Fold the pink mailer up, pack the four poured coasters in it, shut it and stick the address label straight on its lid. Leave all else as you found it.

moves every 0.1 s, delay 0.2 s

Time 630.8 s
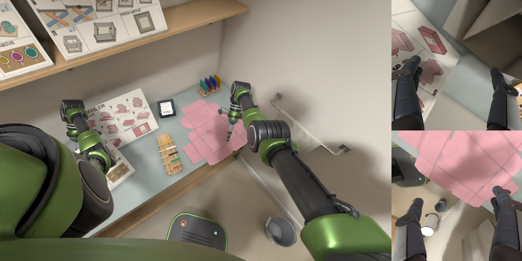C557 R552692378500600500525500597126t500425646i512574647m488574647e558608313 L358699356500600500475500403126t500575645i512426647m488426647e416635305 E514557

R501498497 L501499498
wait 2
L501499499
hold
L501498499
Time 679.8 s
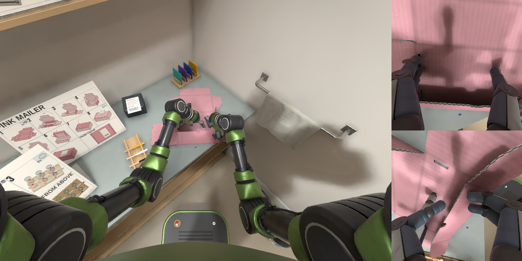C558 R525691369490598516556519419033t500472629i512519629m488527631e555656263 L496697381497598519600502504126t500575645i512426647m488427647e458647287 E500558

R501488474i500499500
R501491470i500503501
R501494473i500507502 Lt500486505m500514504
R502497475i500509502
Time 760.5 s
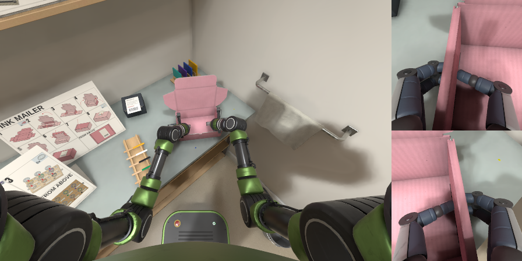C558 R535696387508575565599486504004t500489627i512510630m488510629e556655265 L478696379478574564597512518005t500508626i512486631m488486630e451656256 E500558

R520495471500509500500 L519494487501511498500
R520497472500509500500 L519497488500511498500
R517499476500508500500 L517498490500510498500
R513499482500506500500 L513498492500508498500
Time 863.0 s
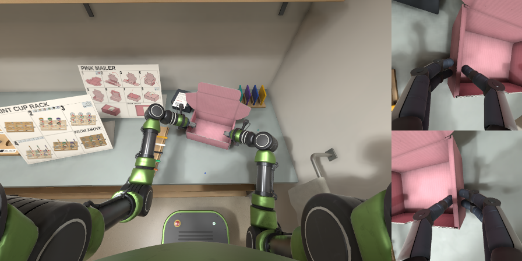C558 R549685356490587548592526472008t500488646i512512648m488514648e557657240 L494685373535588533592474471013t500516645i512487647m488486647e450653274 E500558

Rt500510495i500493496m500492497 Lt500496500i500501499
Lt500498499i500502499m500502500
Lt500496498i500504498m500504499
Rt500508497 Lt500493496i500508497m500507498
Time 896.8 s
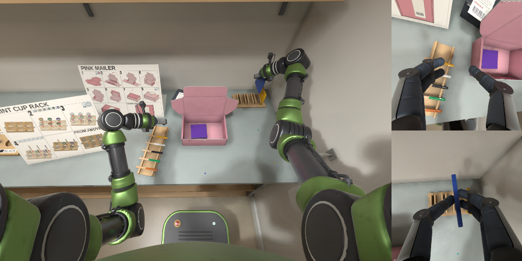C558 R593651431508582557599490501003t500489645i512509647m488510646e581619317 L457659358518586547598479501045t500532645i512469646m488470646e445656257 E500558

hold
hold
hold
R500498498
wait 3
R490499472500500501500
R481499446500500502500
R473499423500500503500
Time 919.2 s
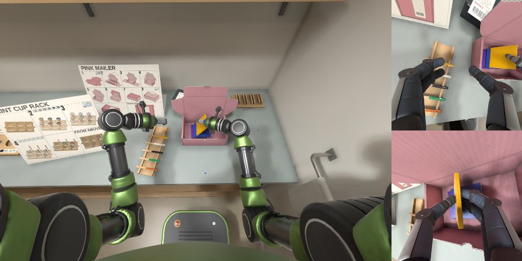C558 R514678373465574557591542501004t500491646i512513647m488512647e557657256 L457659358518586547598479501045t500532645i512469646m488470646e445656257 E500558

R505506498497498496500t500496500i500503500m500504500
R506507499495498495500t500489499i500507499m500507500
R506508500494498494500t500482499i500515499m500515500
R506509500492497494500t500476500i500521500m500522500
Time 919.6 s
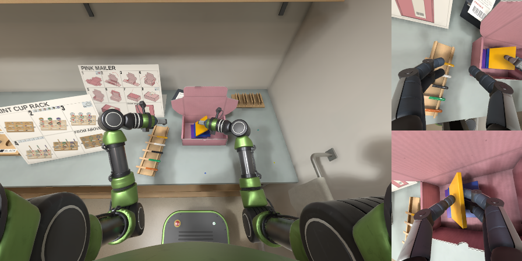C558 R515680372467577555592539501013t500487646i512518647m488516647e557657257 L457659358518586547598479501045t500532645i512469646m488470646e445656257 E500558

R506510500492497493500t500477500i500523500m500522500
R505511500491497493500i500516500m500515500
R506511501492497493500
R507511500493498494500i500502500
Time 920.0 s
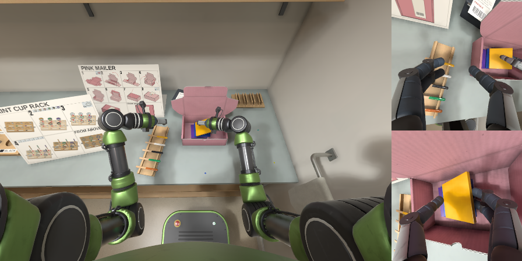C558 R517683372471583547594533501061t500461646i512541647m488538647e557656261 L457659358518586547598479501045t500532645i512469646m488470646e445656257 E500558

R508509500495498495500i500498500
R509508499497499496500
R509505499
R509503499
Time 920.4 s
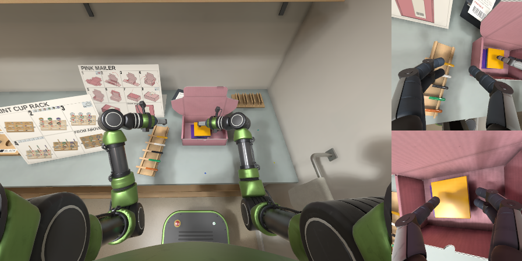C558 R519687372475588541596527501066t500458645i512542647m488541647e557655264 L457659358518586547598479501045t500532645i512469646m488470646e445656257 E500558

R508500499500500499500
R507496499501500499500
R510479496504501496500
R514461493507502492500
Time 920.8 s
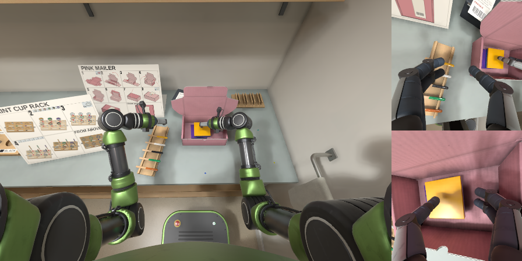C558 R522687372476588541597526501065t500458645i512541647m488541647e557655264 L457659358518586547598479501045t500532645i512469646m488470646e445656257 E500558

R520447488509505492500
R525441485510509494500
R533440481511515501500
R539440477511521508500
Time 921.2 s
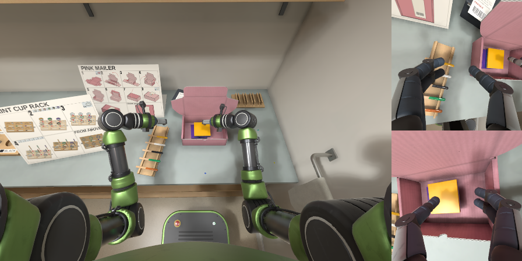C558 R528671369485585550598519497066t500458645i512541647m488541647e558656260 L457659358518586547598479501045t500532645i512469646m488470646e445656257 E500558

R543441475512525514500
R545442474512528517500
R545442473512529518500
R543445474511527517500
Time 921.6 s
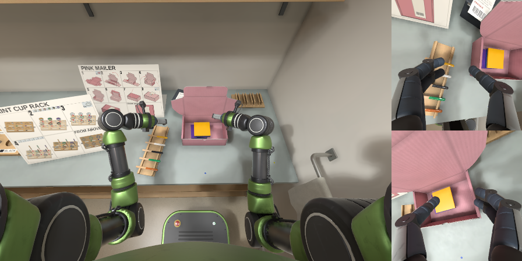C558 R540655364488578562593531478066t500458645i512541647m488541647e558657249 L457659358518586547598479501045t500532645i512469646m488470646e445656257 E500558

R531459481509520512500
R518476489
hold
R503497498501502501500
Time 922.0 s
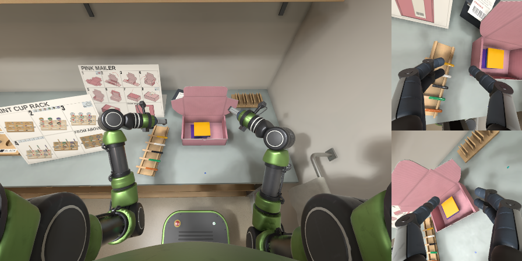C558 R551641358493570571580547462066t500458645i512541647m488541647e557657239 L457659358518586547598479501045t500532645i512469646m488470646e445656258 E500558

R501499499
hold
R499498499501502501500t500504500i500496500m500496500
R494495498503509509500t500505500i500495500m500495500
R486490498506517516500t500505500i500495500
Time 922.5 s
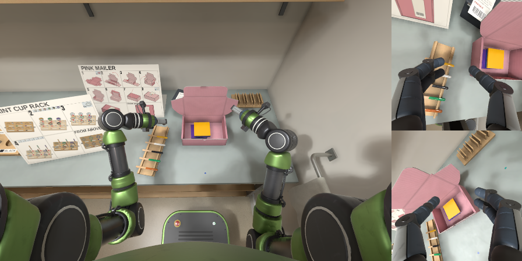C558 R551641357494569572578548461065t500458645i512541647m488541647e557657238 L457659358518586547598479501045t500532645i512469646m488470646e445656257 E500558

R477486500510519515500t500501500i500499500m500499500
R470483504513514506500t500508499i500494499m500494499
R470484508512502491500t500502500i500497500m500498500
R473488511509491477500t500508499i500494499m500494499
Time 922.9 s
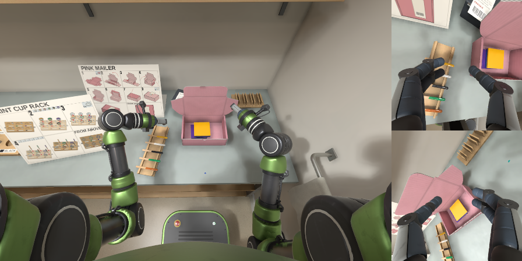C558 R547638358497564577564560452057t500463646i512537647m488537647e558656231 L457659358518586547598479501045t500532645i512469646m488470646e445656258 E500558

R478492513506483468500t500498500i500500501m500501500
R481495513504479463500i500501500m500501500
R484496513502477462500
R485497512501477461500
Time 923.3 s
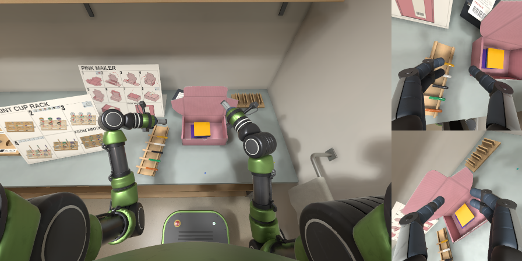C558 R539634361504556583580548464048t500468645i512533646m488533646e559657237 L457659358518586547598479501045t500532645i512469646m488470646e445656258 E500558

R485497512501477462500
R486497512501477462500
R486497512501477462500
R486497512500477461500
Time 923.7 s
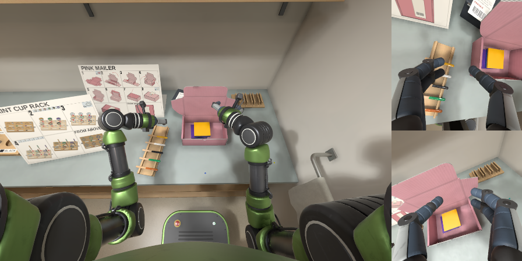C558 R534633366507552585599510486052t500465645i512534646m488534646e558657248 L457659358518586547598479501045t500532645i512469646m488470646e445656258 E500558

R486497512500477461500
R487498512500477461500
R487498511500478462500
R487498511500478462500 L503501499
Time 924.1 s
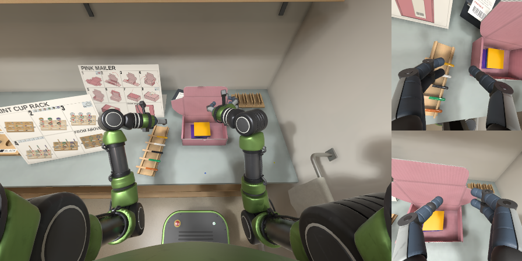C558 R530633370507548587594468510052t500465645i512534646m488534646e555656260 L457659358518586547598479501045t500532645i512469646m488470646e445656257 E500558

R486497511500478462500 L521508498499501499500
R486497512500477461500 L541516498498501498500
R486497512501477461500 L557523497497501496500
R487498512501478461500 L561527498496501496500
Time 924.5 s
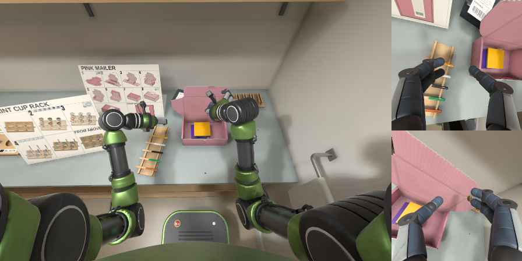C558 R526632374505545589569434530052t500465645i512534646m488534646e552654269 L460661358519586547598478501045t500532645i512469646m488470646e446656256 E500558

R487498514501478461500 L553533501
R487499517500479463500 L542538505498501497500
R489502526500483470500 L529543509499500498500
R493506532500488479500 L520543510
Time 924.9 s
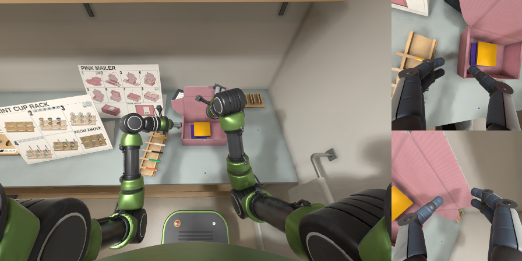C558 R522632378502542591527413541052t500465645i512534646m488534646e546651277 L477669358522588543597475501045t500532645i512469646m488470646e448657253 E500558

R496505527 L512532508
R499503516500497495500
L502507501
hold
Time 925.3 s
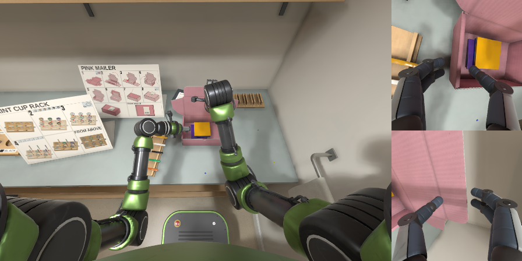C558 R519633387499542591501409542052t500465645i512534646m488534646e544648282 L484682361523588542597474501045t500532645i512469646m488470646e449657253 E500558

R500499499
hold
L501500500t500496500i500504500m500504500
R500500499501500500500 L502503502t500488500i500512500m500511500
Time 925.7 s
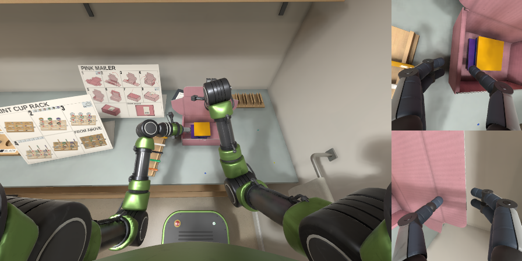C558 R519633388499542591500409542052t500465645i512534646m488534646e544648283 L484683361523588543597474501045t500532645i512469646m488470646e449657253 E500558

L502506503t500488500m500511500
R500500498 L502506502t500488500i500512500m500511500
R500501498 Lt500489500i500511500m500511500
R500503499 Lt500492497i500506498m500505498
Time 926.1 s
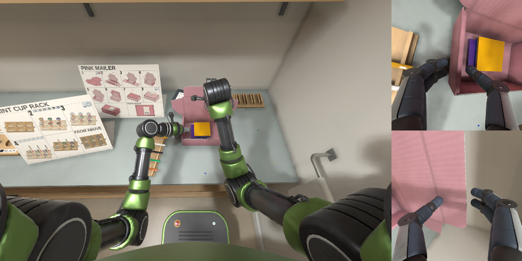C558 R519634388499542591500409542052t500465645i512534646m488534646e544648282 L485684362523588542597474501026t500521646i512479647m488479646e449657254 E500558

R500504500 Lt500497500i500502500m500502500
R500506500 Lt500496498i500503499m500503499
R501507501 Lt500485494i500511497m500511497
R501507500 Lt500474486i500521491m500521491
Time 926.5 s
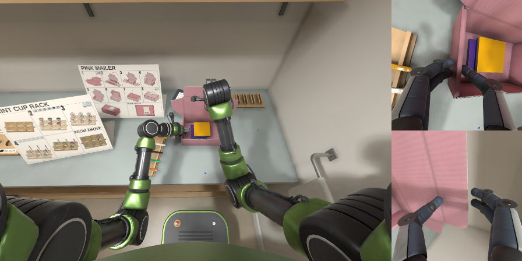C558 R519635388499542591500409542052t500465645i512534646m488534646e544649281 L485685362523588542597474501011t500514645i512486646m488485646e449657254 E500558

R501507501 Lt500472483i500522489m500523489
R500508501 Lt500475485i500519491m500522490
R500508501 Lt500477487i500517492m500520491
R500506501 Lt500478488i500516493m500519492
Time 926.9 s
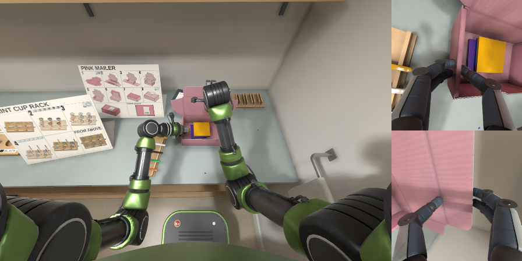C558 R519637389499542591500409542052t500465645i512534646m488534646e545649280 L485685362523588542597474501005t500510643i512490645m488487645e449657254 E500558

R500503500502500500500 Lt500479489i500515493m500518492
R500502497508500500500 Lt500480489
R500502494516500500500 Lt500480490i500514494m500517493
R500503491524500500500 Lt500481490
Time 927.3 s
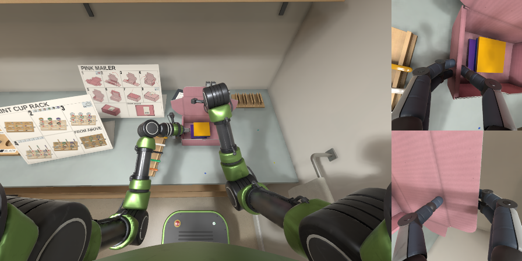C558 R519639389499541591500409541052t500465645i512534646m488534646e545650279 L485685362523588542597474501005t500511644i512490645m488487645e449657254 E500558

R501504488530500500500
R501506487534500500500 Li500513494m500516493
R501508487536500500500m500499500
R501511488537500500500t500499501
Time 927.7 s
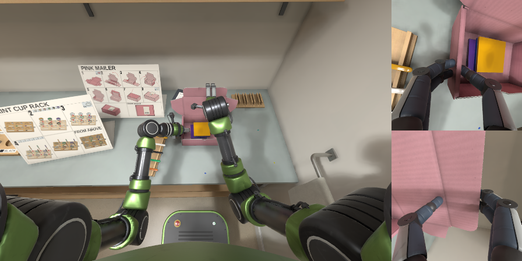C558 R519640387500518598500402518053t500465645i512535646m488535647e550655264 L485685362523588542597474501005t500511644i512490645m488487645e449657254 E500558

R501514489537500500500i500498500
R501517489536500500500
R501520490533499500500m500497499
R500524491527499500500t500496501i500497500
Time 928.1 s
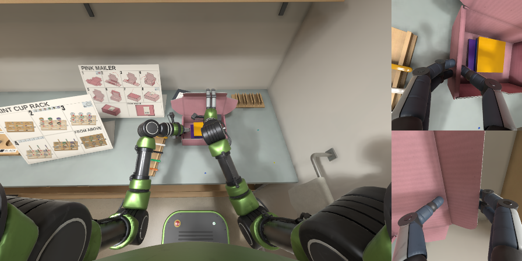C558 R519642384501481598500402481052t500467645i512536647m488536647e556657250 L485685363523588542597474501005t500511644i512490645m488487645e449657254 E500558

R499527492520498500500
R498529493508498500500t500495501i500496500m500496500
R499529494497499500500m500495500 Lt500482491
R500526495489500500500t500500499i500495500
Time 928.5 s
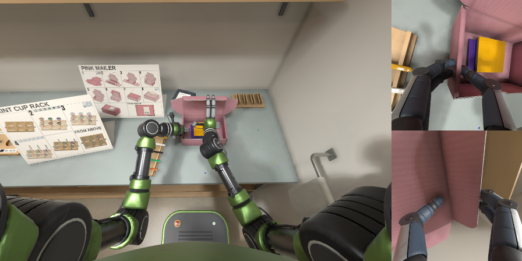C558 R519647382500454589500411454055t500464646i512537647m488537646e558657247 L485685363523588542597474501005t500511644i512490645m488487645e449657254 E500558

R500523495485500500500t500502500i500497500m500497500
R500520497484500500500t500507498i500494499m500495499
R500517498485500500500t500512498i500490498m500491499
R500514500488500500500t500513497i500488498m500488498
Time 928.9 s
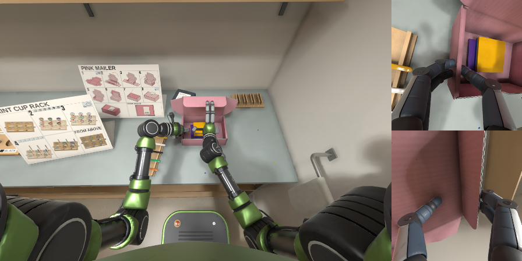C558 R519656380500465594500406465055t500465646i512537647m488537647e559657245 L485685363523588542597474501005t500511644i512490645m488487645e449657254 E500558

R500511501491500500500t500496501i500498500m500498500
hold
R500504501i500501500
hold
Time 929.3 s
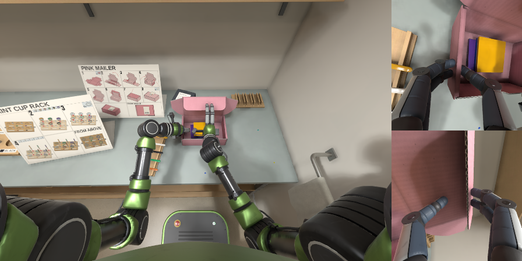C558 R519659380500474597501403474045t500472644i512534647m488534647e559657245 L485685363523588542597474501005t500511644i512490645m488487645e449657254 E500558

hold
Ri500496499m500497500
Rm500496500
Ri500495499m500495500
hold
Ri500494499m500494499
hold
Ri500494499m500494499
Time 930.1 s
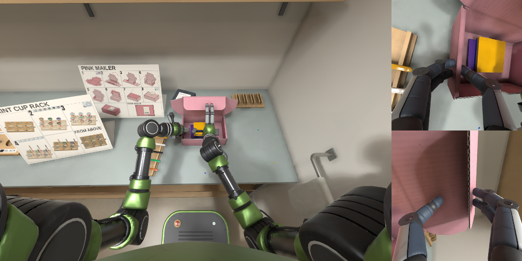C558 R519660381500476597501403476055t500465646i512537647m488537647e559657245 L485685363523588542597474501005t500511644i512490645m488487645e449657254 E500558

Ri500494499m500494499
Rm500494499
Ri500494500
Ri500494500m500494499
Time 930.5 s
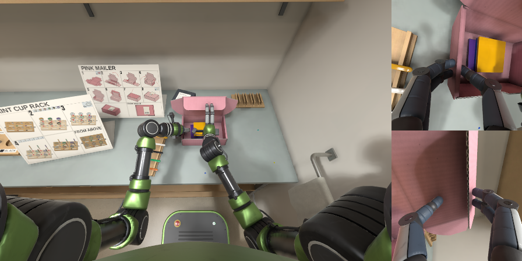C558 R519660381500476597501403476054t500465646i512536646m488536647e559657245 L485685363523588542597474501005t500511644i512490645m488487645e449657254 E500558

Ri500494500m500494499
hold
hold
Rm500494500
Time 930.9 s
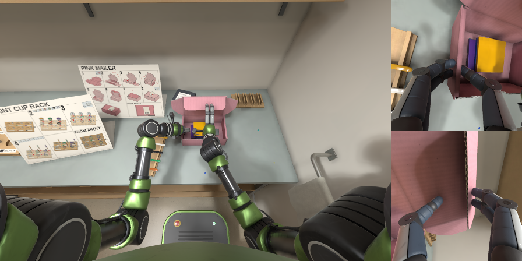C558 R519660381499476597501403476052t500465646i512534647m488534646e559657245 L485685363523588542597474501005t500511644i512490645m488487645e449657254 E500558

R500498499502500500500t500503499i500496499m500497500 Lt500491496i500507497m500508497
R500490499507499500500t500512498i500491499m500492499 Lt500501500i500501500m500501500
R499484500512499500500t500520495i500485497m500485497 Lt500502500i500499500m500499500
R500479502517500500500t500521493i500482496m500483496 Lt500502500i500497500m500497500
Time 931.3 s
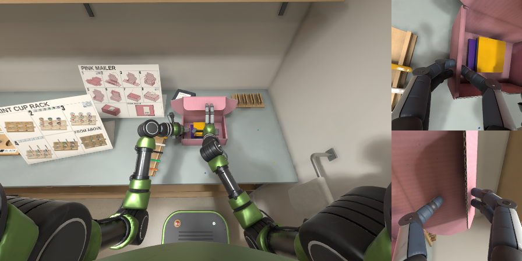C558 R519659381499475597501403475050t500466645i512534647m488534647e559657245 L485685363523588542597474501006t500511644i512490645m488487645e449657254 E500558

R499477503517500500500t500493502i500502501m500501501 Lt500503500i500496500m500496500
R499475504514500500500t500486504i500508502m500508502 Lt500508500i500490500m500491500
R500473493508500502500i500512503m500512503 Lt500517501i500483501m500484501
R503473474501501505500i500508501m500508501 Lt500516501m500487501
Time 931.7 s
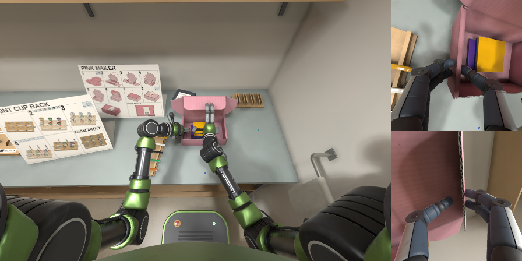C558 R519653381499459591501409459028t500479643i512525646m488525645e558657246 L485685363523588542597474501012t500515644i512486645m488484646e449657254 E500558

R508477463496502514500i500501500m500502500 L498492497i500489501
R514482466493503526500m500499499 L495480492m500496500
R519487477492504536500i500497499m500497499 L490466491500497500500
R522491487492505543500m500498500 L484456494500492500500
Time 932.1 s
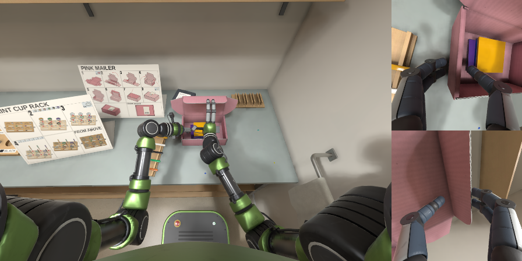C558 R520645374503458591508409458048t500468646i512533647m488534647e562657239 L485684362523588542597474501043t500531645i512471646m488471647e449657253 E500558

R523493492492506545500 L478449503500485500500i500499500
R523493493492506546500 L473445513499476499500
R523492493492506547500 L470441521499469499500
R524492493492506547500 L468440526499465499500
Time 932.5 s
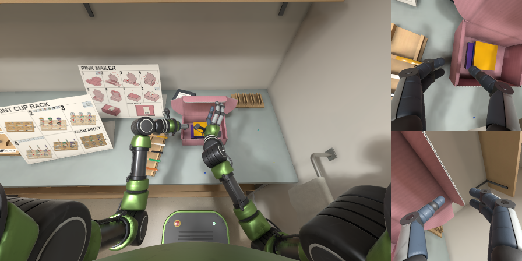C558 R527643370524473593545418465046t500468646i512531646m488532647e563657237 L479671361519588544596474510045t500532645i512469647m488469646e448657255 E500558

R524492494493506547500 L469442532499463498500
R525492494492506546500 L471447539500462497500
R525492494492506546500 L476457548501462494500
R525492494492506546500 L483470558503464492500
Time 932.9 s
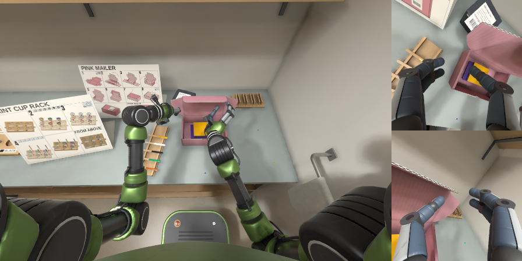C558 R536641368539501592581451467046t500468646i512531646m488531647e563657236 L468651372502588547583473549046t500532645i512469647m488469646e449655266 E500558

R526492494493506546500 L492485562504468490500
R526492494493506546500 L499500560505473491500
R526492493493506546500 L507515546504480493500
R526492493492506546500 L513527528503487496500
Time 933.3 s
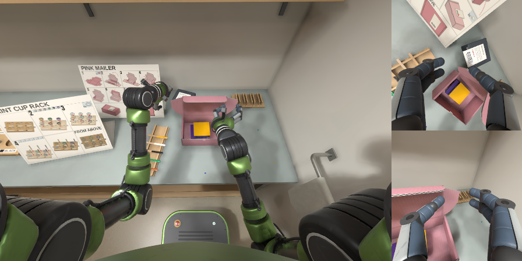C558 R543640367538525589592487464046t500468646i512531646m488531647e562656234 L463644388493588548560466572046t500532645i512469647m488469646e451651279 E500558

R527491494492506546500 L514529513502494498500
R527492495492506546500 L510521504
R528493498491507546500 L505511500
R528494503490508546500
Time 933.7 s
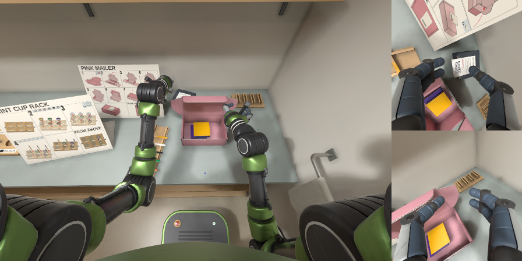C558 R551638365525549584586529458046t500468646i512531646m488531647e559657235 L467651397491587549548461579046t500532645i512469647m488469646e453650280 E500558

R526497518487509539500
R521502539484509529500 L500501499
R516505558481509516500
R511509571479508506500
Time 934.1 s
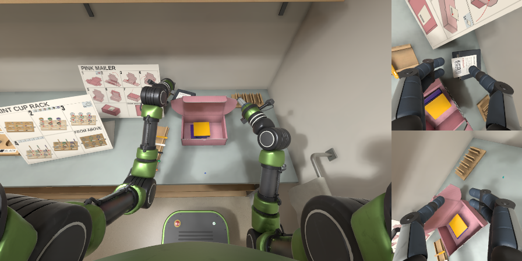C558 R560638369502567574558559444046t500468646i512531646m488531647e558657246 L467653398491587549548461579046t500532645i512469647m488469646e453650280 E500558

R505512573479507499500
R500518568480506496500
R493525553485504496500
R487533532491503497500
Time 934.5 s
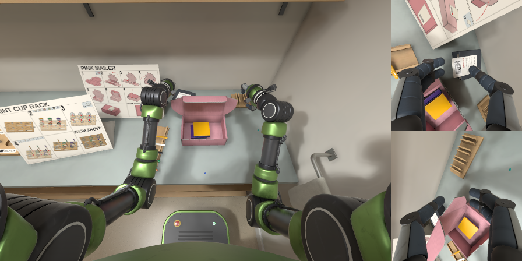C558 R562641388503581559551549429046t500468646i512531646m488531647e561652274 L467653397491587549548461579046t500532645i512469647m488469646e453650279 E500558

R485532514
R489523503
R494512499500500499500
hold
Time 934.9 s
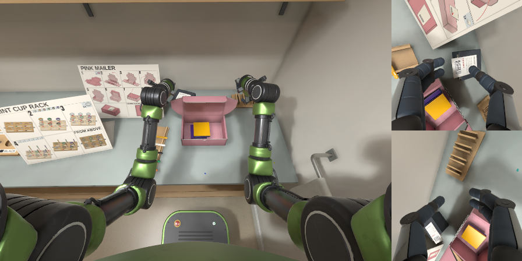C558 R559652399508587549550540423046t500468646i512531646m488531647e560650281 L467653397491587549548461579046t500532645i512469647m488469646e453650279 E500558

hold
hold
hold
R495499499 L505499499
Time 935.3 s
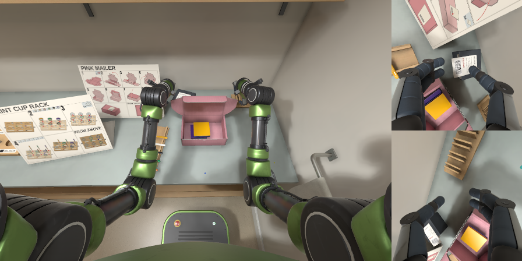C558 R558653399508587549550539423046t500468646i512531646m488531647e560650280 L467653397491587549548461579046t500532645i512469647m488469646e453650279 E500558

R490499500 L509499500
R487499500 L511499500
R488499500 L510499500
R492499498 L508499498
